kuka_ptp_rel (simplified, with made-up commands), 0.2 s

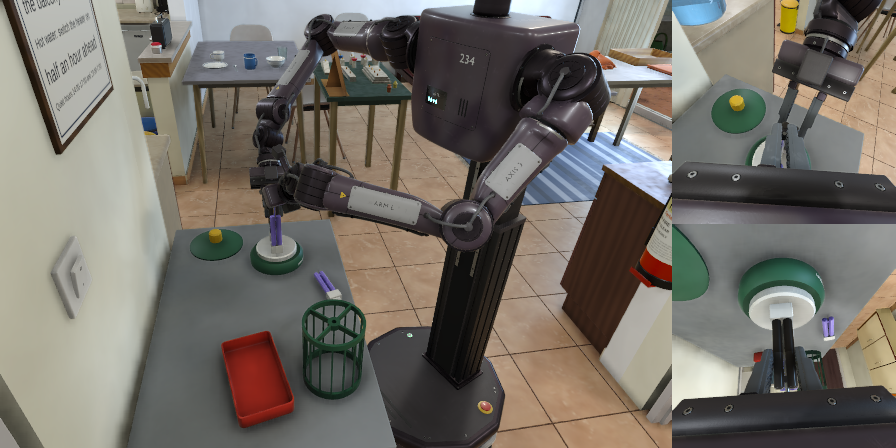R joints 59 84 -95 106 -24 22 45, 430 -273 124, 29 66 -69, -92 40 0, 25. L joints 39 -1 -50 74 -61 -22 -150, 445 -238 182, -2 -79 -62, -100 3 0, 5. Torso joints 843. Base. Camera 864 635 746, -48 -68 -55, -83 56 3

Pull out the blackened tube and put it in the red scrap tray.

R: PTP_REL {A1 0.12, A2 0.21, A3 0.14, A4 0.39, A5 -0.21, A6 -0.14, A7 0.14}
R: GRIP(15.4)
L: PTP_REL {A1 -0.10, A2 0.13, A3 -0.15, A4 -0.38, A5 0.31, A6 0.31, A7 -0.47}
L: GRIP(0.0)
